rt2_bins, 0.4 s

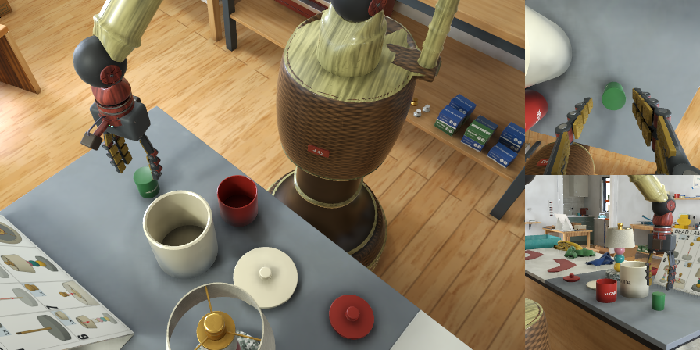R 550 -293 101, 0 0 -100, 2 -100 0, 68. Camera 973 188 867, -53 -25 -81, -41 91 -1

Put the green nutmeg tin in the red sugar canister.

0 123 126 116 129 126 130 124
